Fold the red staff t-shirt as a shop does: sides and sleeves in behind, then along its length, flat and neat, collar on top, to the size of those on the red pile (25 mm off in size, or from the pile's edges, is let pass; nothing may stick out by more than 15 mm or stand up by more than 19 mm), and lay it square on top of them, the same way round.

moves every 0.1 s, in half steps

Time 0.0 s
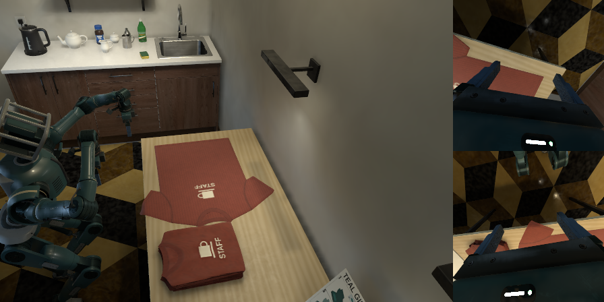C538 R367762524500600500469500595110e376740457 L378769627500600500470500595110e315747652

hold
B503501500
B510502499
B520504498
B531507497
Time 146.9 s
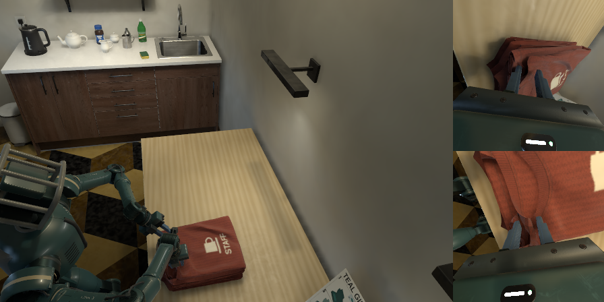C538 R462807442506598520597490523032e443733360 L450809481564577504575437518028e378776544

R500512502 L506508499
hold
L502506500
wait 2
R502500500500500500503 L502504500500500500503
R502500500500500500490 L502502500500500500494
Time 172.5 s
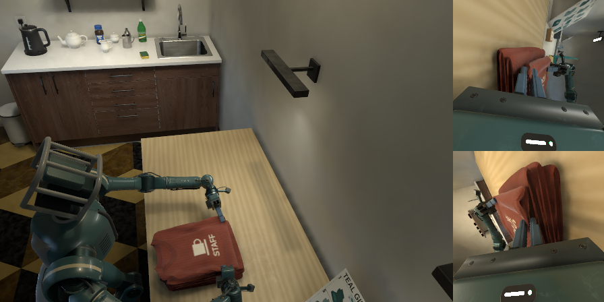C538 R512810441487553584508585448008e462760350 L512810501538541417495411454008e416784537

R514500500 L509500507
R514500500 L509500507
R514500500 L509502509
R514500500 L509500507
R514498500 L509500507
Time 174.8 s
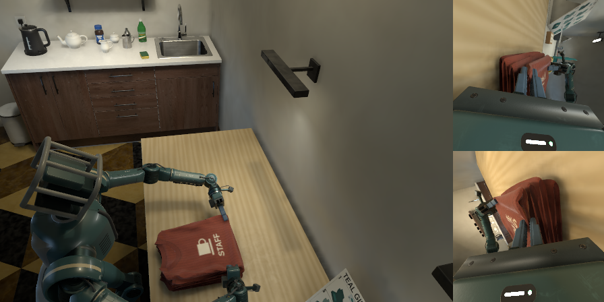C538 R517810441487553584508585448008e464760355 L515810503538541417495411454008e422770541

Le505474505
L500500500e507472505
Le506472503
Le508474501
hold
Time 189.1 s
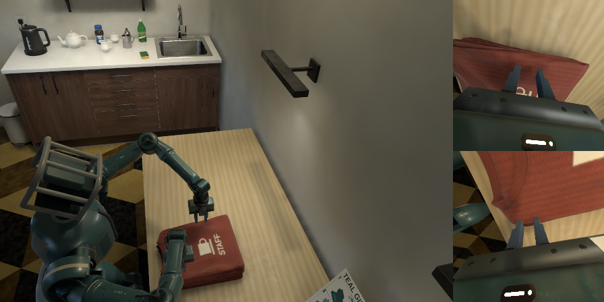C538 R467801431500600501597500524021e465727358 L486801496500600500597500522033e427719533

R531500508 L530500510502500498494
R533500508 L531502508502500498500
R535500507 L531502508
R533500508500500500505 L532500510500500498500
R534500510500500500504 L530500510499500496500
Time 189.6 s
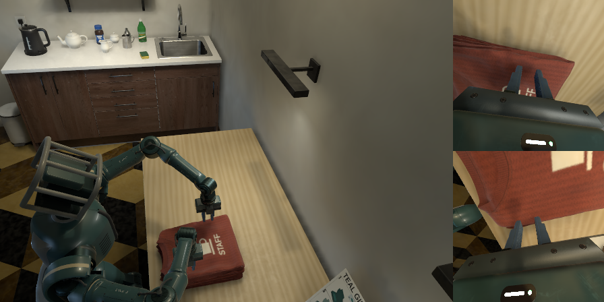C538 R476801433500600501597500524026e466728360 L494801498501600500597498522027e430722530

R534500510 L529500508
R533500508 L531500508501500496496
R533500508500500500503 L531502508
R534502510500500500506 L532502510
R534502510e505500520 L532502510501500496500
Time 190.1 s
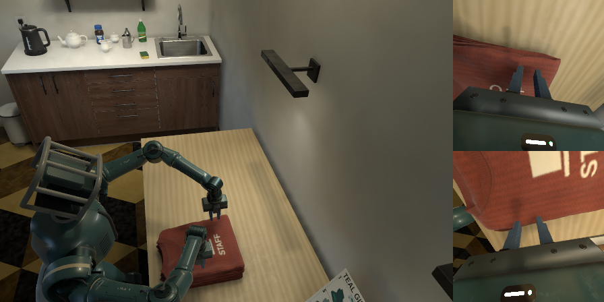C538 R485801436499600501597500524031e467729364 L503801501504600501597496522023e433726527

R533502508500500500504 L532502510501500496496
R531500508 L529502508501500496500
R531504508500500500505 L529504508501500494497
R525512507 L523512507501500494500
R515520504 L515520506501500496500
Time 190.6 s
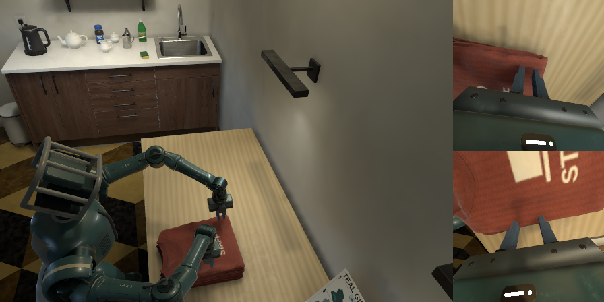C538 R492803437499600500597501524040e468731368 L509803503508600502597492522016e435729523

R506528501 L506528503
R502532500 L502532500500500498500
R500532500 L500532500
R500528500 L500526500
R500522500 L500520500
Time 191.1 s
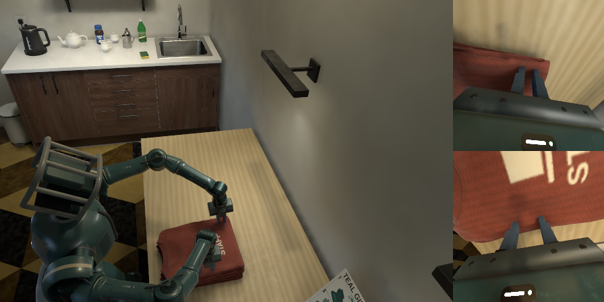C538 R493811438499600500597500524040e469734369 L510811503509600502597491522016e436733523

R500514500 L500514500
R500508500
hold
hold
hold
R500498500 L500502500
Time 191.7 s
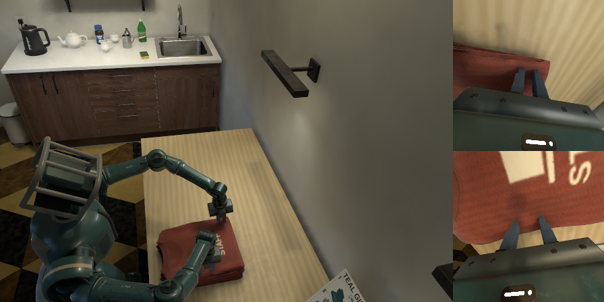C538 R493812438500600501597500524040e469735369 L510811503509600502597490522016e437734523

R500494500 L500496500
R500486500 L500488500
R500478500 L500480500
R500474500 L500476500
R500474500 L500476500
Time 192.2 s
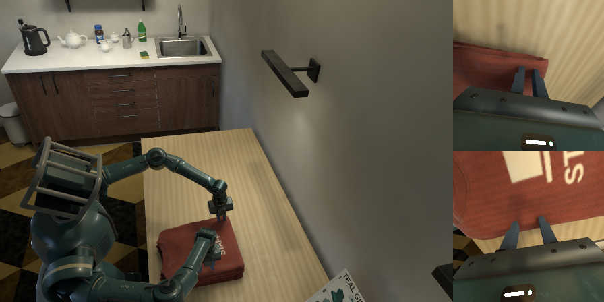C538 R493807438500600501597500524040e469733369 L510807503509600502597491522016e436732523

R500476500 L500476500
R500476500 L500476500
R500482500 L500482500
R500488500 L500490500
hold
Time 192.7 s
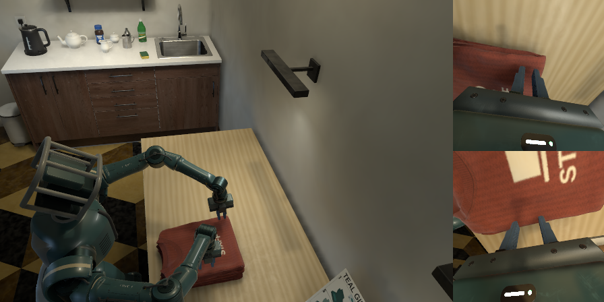C538 R493802437500600501597500524040e468731368 L510803503509600502597491522016e435730523

R500498500 L500498500
hold
hold
R493500495500500500503 L499500504500500500504
R486500490500500500497 L495500507500500502511
R479500483e493488481 L489500510
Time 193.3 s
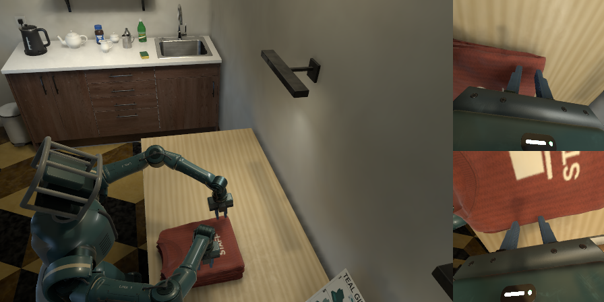C538 R491802436500600501597500524037e468731367 L509802504508600502597491522027e435729524

R475502479500500500496 L487500512499500504508
R470500476 L486500514499500506500
R468502474 L484502514499500506509
R468500472 L484502514499500504500
R468500472500500500496 L484502514499500504509
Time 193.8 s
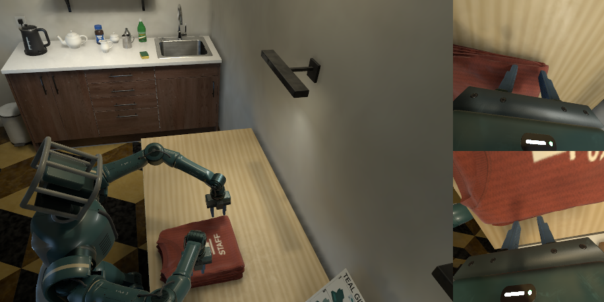C538 R483802429500600501597500524031e466729359 L505802507504600501597495522048e434729527

R468502472 L484502514499500506500
R468504472 L482502515499500506511
R468504472 L482504515499500506500
R468504472500500500495 L484506512499500504512
R470510472 L484512512
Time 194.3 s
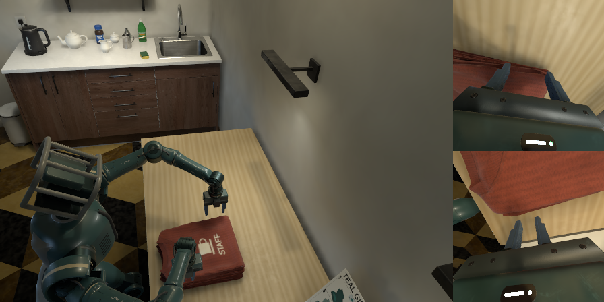C538 R474803422500600501597500524026e462729351 L501804511500600500598500522073e432729531

R472518474498500500496 L485518512500500502512
R477526477 L487524510
R481530482 L489530508500500500503
R488534489 L494532503
R492532497 L498532500
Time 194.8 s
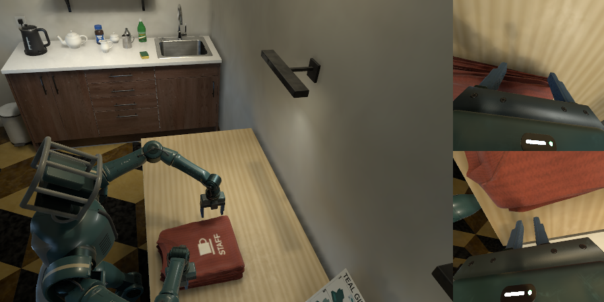C538 R469810417500600500597500524022e461732346 L498811513499600500598501522085e430731534

R496526501e505506507 L500526498
R498518502e503500504 L502518498
R500510502 Le503498494
hold
hold
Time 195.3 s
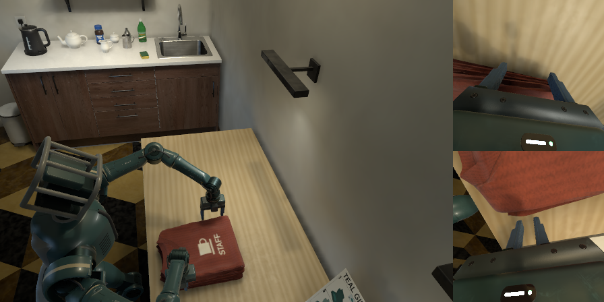C538 R469814418500600500597500524022e461733348 L498814512499600500598500522085e431732533

hold
R500500502 L500500498
R499498504 L501500494
R497498506 L501500492
R497500508 L503500490
R499500508 L502500488
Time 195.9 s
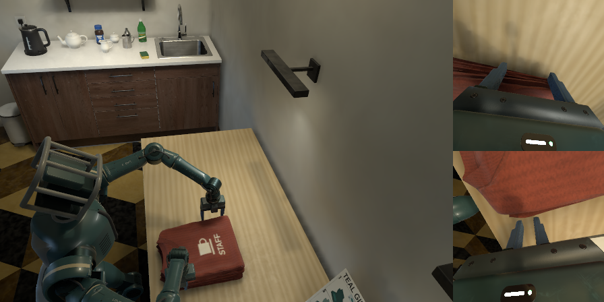C538 R468814419500600500597500524022e462733349 L499814511500600500598500522085e432732532

R499500510 L502500488
R497500510 L502500488
R497500510 L502500488
R497500508 L503500490
R497500508 L503500490
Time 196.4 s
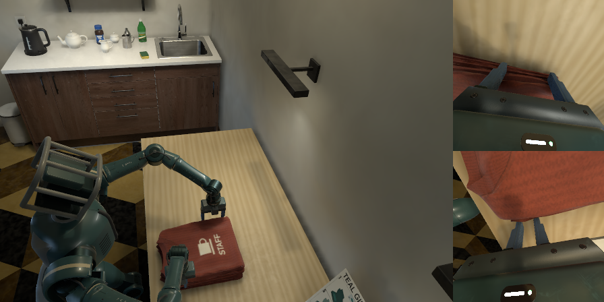C538 R468814421500600500597500524022e463733351 L499814508499600500598500522085e433732530

R499500506 L503500492
R499500504
R500500502
L500502498
hold
hold
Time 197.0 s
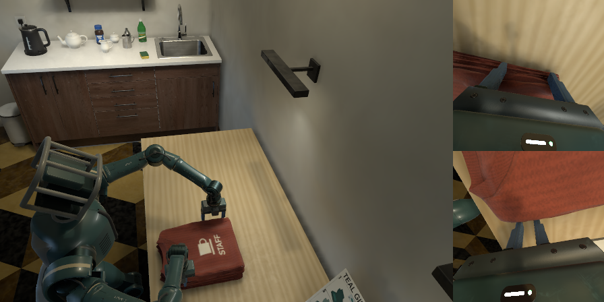C538 R468813423500600500597500524022e464733352 L500814507500600500597500522085e433732529

hold
hold
R501500494 L499500506
R502498488500500500504 L498498514500500500497
R504494483 L495494521
R504488483 L493488521500500500495
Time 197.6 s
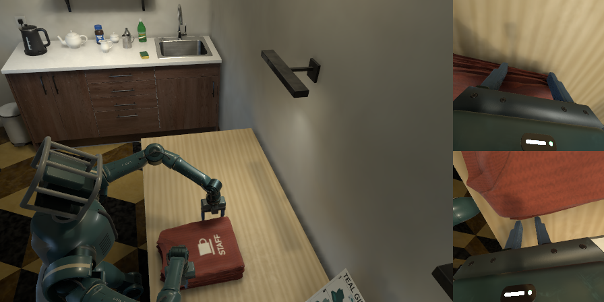C538 R468813420500600500597500524026e463733350 L499813509500600500597500522078e432732531

R506480487 L492478515
R505472491500500500503 L491470507500500502495
R505470495 L490468501
R506468497500502500503 L490466501500500500493
R506468501 L490468497
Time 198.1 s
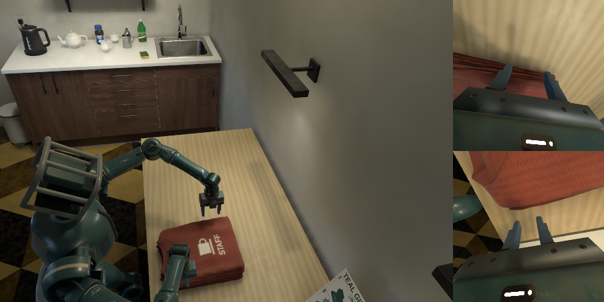C538 R470805418500600500597500523032e460730347 L496805511499600500597501522065e430727534

R506468503500500500500 L491468495500500500491
R509468505 L493470491
R511470507500500500505 L494468489500500500492
R514470510 L494470485
R514472512 L494472485500500500494
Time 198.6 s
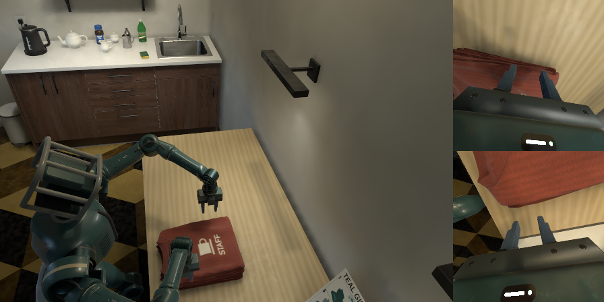C538 R472798420500600500597500523037e460727347 L495798508499600500597501522048e428722534

R514474514 L496476482
R512480515500500500503 L496480482
R510486511 L498484486
R507490507 L499490490
L499496494
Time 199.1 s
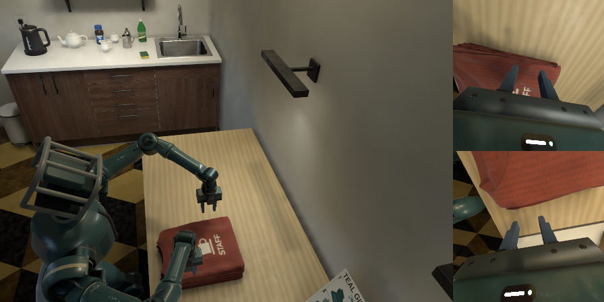C538 R475793423500600500597500523040e461725350 L494793505499600500597501522042e427720533

L500498498500500500503
R500500500 L500500500
L500500500500500500497
hold
hold
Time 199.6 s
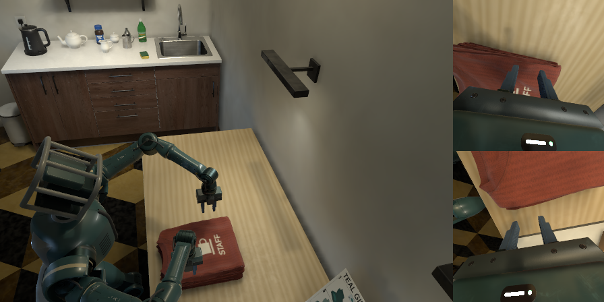C538 R475793423500600500597500523040e461725350 L494793504499600500597501522040e427719533

R506500503
R515500506500500500503 L500500498
R522500511e504492512 L499500496
R526500513500500500494e506494517 L499500494500500500503
R530500514 L497500494
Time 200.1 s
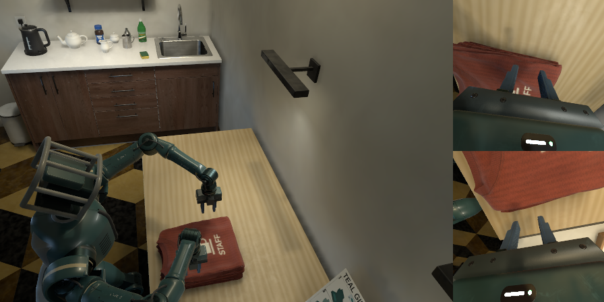C538 R480793425500600500597500523037e462724353 L494793504499600500597500522043e427719533

R532502514500500498500 L497502494500500500496
R532500514 L497502496
R532500516 L499500496
R532500516 L499500494
R534502516502500498497 L499500494
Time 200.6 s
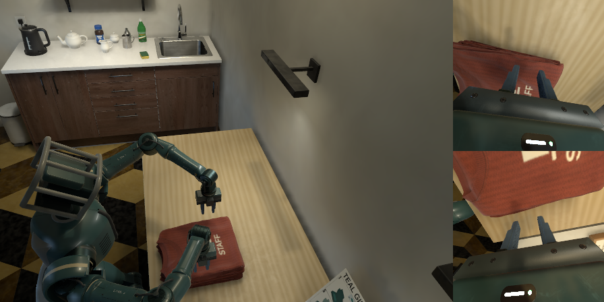C538 R489793429501600500597499523037e464725358 L493793502499600500597501522038e428719532

R532502516 L497502494
R532502516502500498496 L497502494
R532500516 L499502494500500500503
R534500514 L499500494500500500497
R534502514500500498500 L497502494
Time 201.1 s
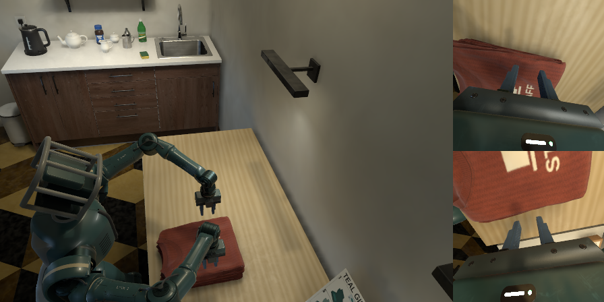C538 R498793433502600501597498523033e466727364 L493793501499600500597501523036e428719532

R532504516500500498497 L497502496498500500493
R532502516500500498507 L497502496
R532502516 L499502494
R532502516502500498500 L499504494
R532504514502500498497 L499504494500500500497
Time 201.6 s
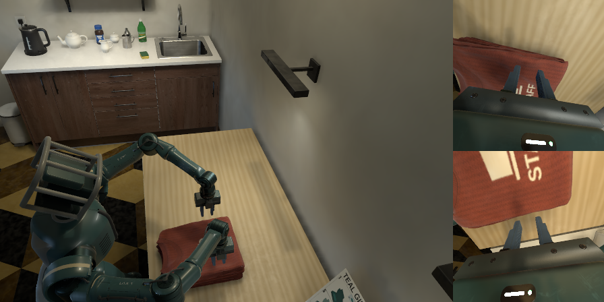C538 R506794437503600501597496523030e468729371 L492794500499600500597501522034e428719532

R534504514502500498507 L497504494
R534504516 L497504494
R532506516500500498500 L497506496
R532506516499500496496 L499506496
R532506514 L499508494
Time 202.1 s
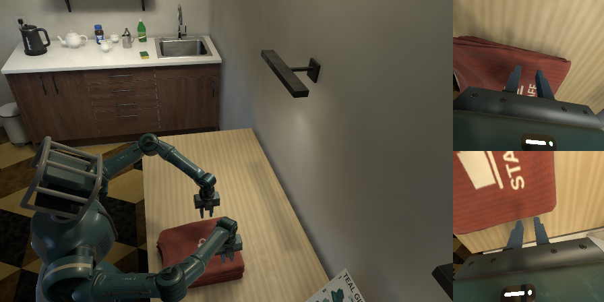C538 R516795441506600502597494524023e470731378 L492795498499600500597501523031e428719532

R532508514502500498497 L497508494500500500495
R532512514502500498500 L497510494
R530514514501500496496 L499512496500500500492
R528518514501500494500 L499518496
R526524511 L497524496
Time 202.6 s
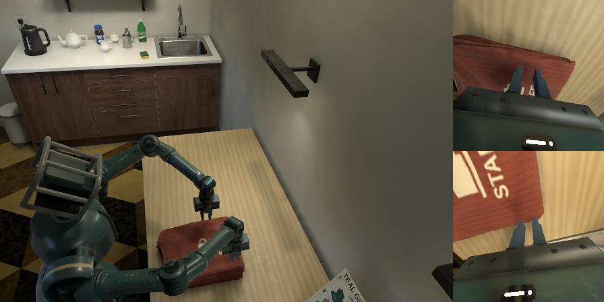C538 R524799445508600503597491523016e470735386 L491799497499600500597501523023e429721531

R517528506499500496500 L498530498
R506532503 L500534500
R500536502 L500536500
R500536500500500500503 L500534498
R500534500 L500532498
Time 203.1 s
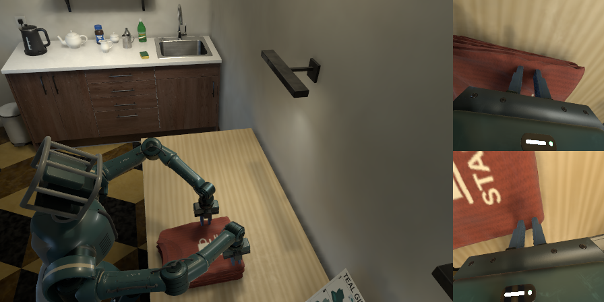C538 R525808445509600503597490524019e471740388 L491808497499600500597501522023e431725531

R500530500502500498497 L500528500500500500497
R500522500 L500520500
R500516500500500500500 L500514500
R500510500
hold
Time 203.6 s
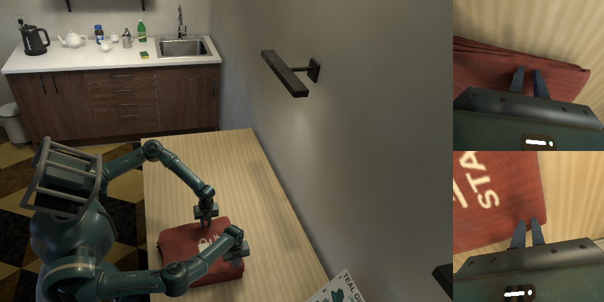C538 R525812446510599503597489523013e471742389 L491811496499600500597501522020e431727530

hold
R500500500 L500498502500500500505
R500492500500500500504 L500492502
R500484500 L500484502
R500476500 L500478500500500500497
R500472500500500500497 L500474500
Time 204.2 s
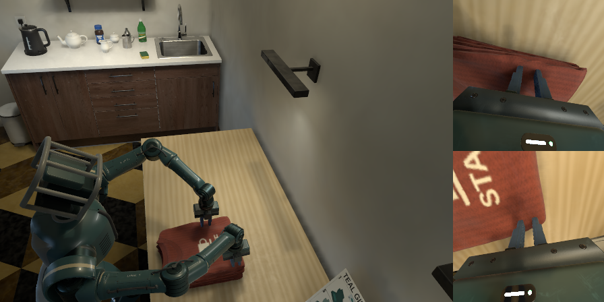C538 R525809445510599503597489524017e471741388 L491808497499600500597501522021e431725531

R500470500 L500472498
R500472500 L500472500
R500472500e498478502 L500474500
R500480500 L500482500
R500486500 L500488500
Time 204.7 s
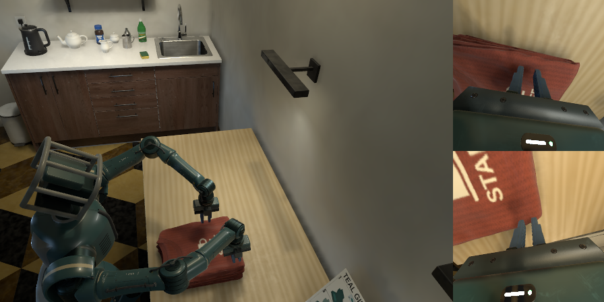C538 R525802445510599503597489523014e470736388 L491802497499600500597501522021e429722531

hold
L500498500
hold
hold
R494488497500500502507 L496488503500500500505
R487476492500500502518 L492476503500500500514
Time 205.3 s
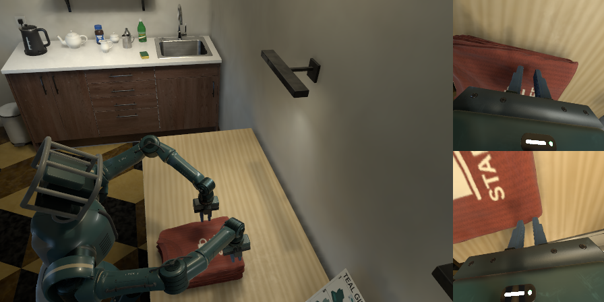C538 R524801445510599503597490524018e470735387 L491800497499600500597501522023e429722532

R480464485 L488464504
R475460479498500502518 L484458504500500500514
R472454475499500504500 L480454505e479466509
R468452474499500504514 L479452507500500500510
R466452470 L475454507
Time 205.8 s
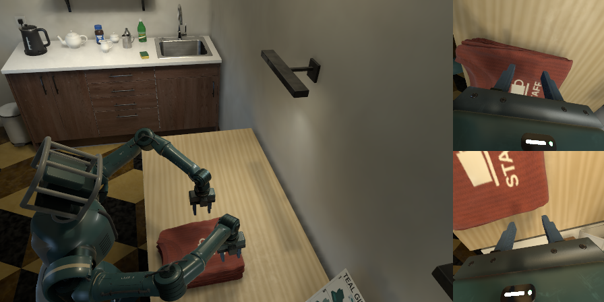C538 R517788439508600502597492524054e469728378 L486788498500600500597500522054e424714534

R463456469500500502507 L473458508502500500507
R463460469 L473460508
R463460467500500502507 L473460508502500498506
R463462465 L473460508
R461462463498500500506 L471462508500500498507
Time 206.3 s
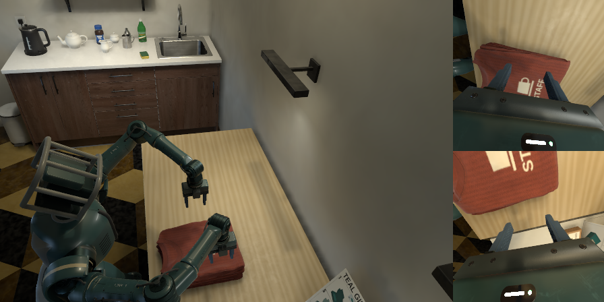C538 R507778430507600503597493524072e465722365 L479777500501600501597499523071e417708539

R460464461 L469464508
R461466463500500500507 L467466509500502498506
R460468461 L467468509
R460470459500500502506 L467468509502500498506
R460470457 L467470509
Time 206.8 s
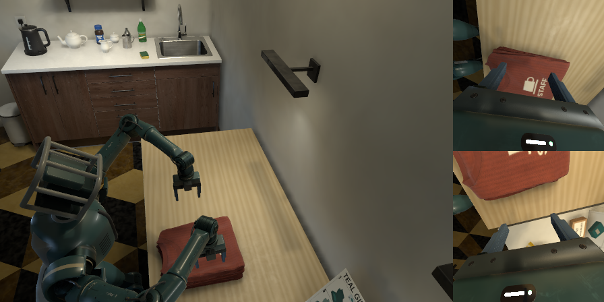C538 R496769420507600502597493524087e460718352 L470769503504600501597496522087e408703544

R458472457500500502506e472486455 L467472509502500498506
R458476457 L465476507
R458478457498500500505 L463478507500500498505
R462482459 L465480507
R465484462 L471484508500500498500
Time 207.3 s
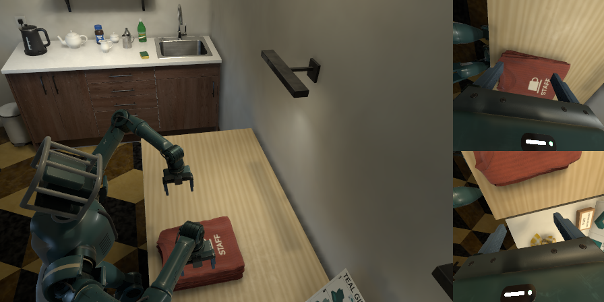C538 R486763409507600502597493524098e452716340 L461763504506600501597494522098e399701548

R474488471 L476488505
R481492480 L484492504
hold
R497500496500500500505 L498500502502500500505
hold
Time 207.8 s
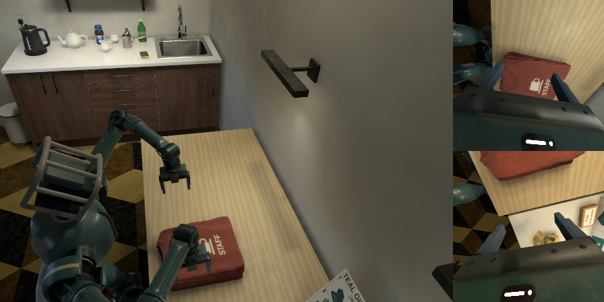C538 R482762405507600502597493524101e449717336 L458761505506600501597494522098e395701550

L500500500500500500500
R500500502500500500497 L500500500500500500497
L500500500
hold
hold
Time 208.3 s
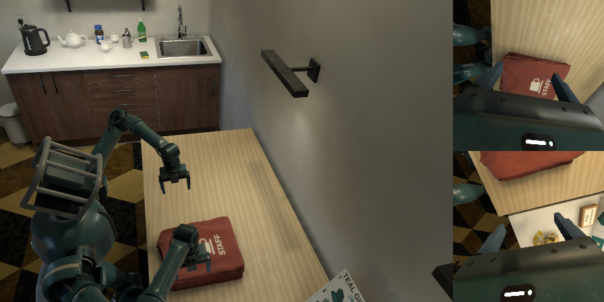C538 R482762405507600502597493524100e449717336 L458761505506600502597493522100e395701550

hold
hold
hold
hold
hold
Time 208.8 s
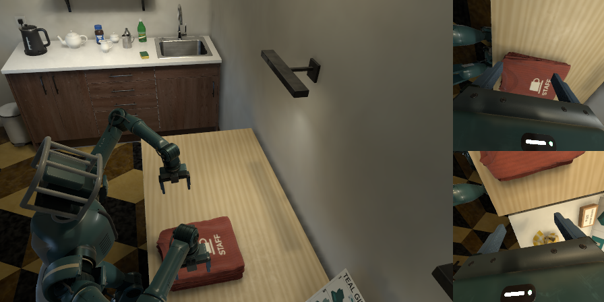C538 R482762405507600502597493524100e449717336 L458761505506600502597493522100e395701550

done
